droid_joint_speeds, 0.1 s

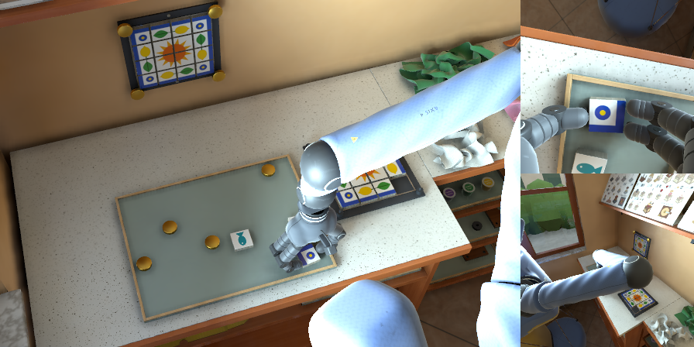R joints 116 33 -117 133 -67 8 90, 552 -114 16, 0 0 -100, -11 99 0, 43, tips 0 -34 159, 15 32 160, -15 32 160. Torso joints 552. Base. Camera -117 233 1358, 55 -19 -81, -31 -95 1

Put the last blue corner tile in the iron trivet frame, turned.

[0.00, 0.00, 0.00, 0.00, 0.00, 0.00, 0.00, 0.76, 0.000, 0.027, 0.000, 0.000, -0.020, 0.000, 0.000, -0.020, 0.000, 0.000, 0.000, 0.000, 0.00]
